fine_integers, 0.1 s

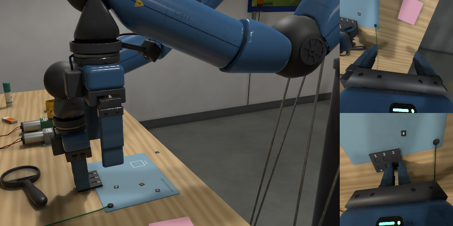R 638 -79 18, -6 1 -100, 3 100 0, 14. L 627 115 182, 0 0 -100, 0 100 0, 94. Camera 724 573 380, -39 -86 -31, -91 41 -1
63835,-7934,1779,-417,-30812,-79,1419,62709,11545,18182,1,-31414,-2,9400

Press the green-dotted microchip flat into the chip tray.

63836,-7957,1631,-413,-30816,-110,2403,62757,11547,18157,0,-31413,-1,9400
